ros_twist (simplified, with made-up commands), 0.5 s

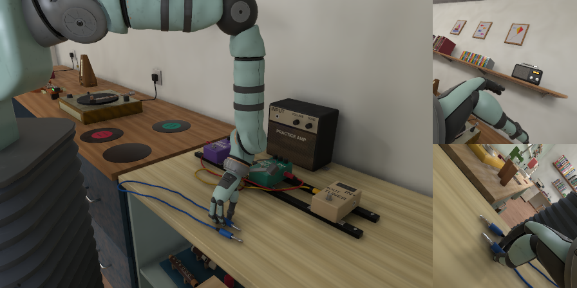R -1 -518 772, 0 -1 -100, -69 72 -1, 9, tips 13 26 105, 17 47 105, 3 47 105. L 484 70 1176, 12 -98 -14, -91 -5 -41, 81, tips 13 10 103, 18 -89 104, 3 -89 105. Camera -629 -482 1234, 92 -2 -39, -2 -100 0

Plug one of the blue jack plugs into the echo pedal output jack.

right_twist: {linear: {x: 0.000, y: -0.001, z: 0.035}, angular: {x: -0.01, y: -0.01, z: 0.00}}
right_gripper: {position: 0.000}
right_thumb: {thumb_x: 0.000, thumb_y: -0.003, thumb_z: 0.002}
right_index: {index_x: 0.000, index_y: 0.000, index_z: 0.000}
right_middle: {middle_x: 0.000, middle_y: 0.000, middle_z: 0.000}
left_twist: {linear: {x: 0.000, y: -0.002, z: 0.000}, angular: {x: 0.00, y: 0.00, z: 0.00}}
left_gripper: {position: 0.081}
left_thumb: {thumb_x: 0.000, thumb_y: 0.000, thumb_z: 0.000}
left_index: {index_x: 0.000, index_y: 0.000, index_z: 0.000}
left_middle: {middle_x: 0.000, middle_y: 0.000, middle_z: 0.000}
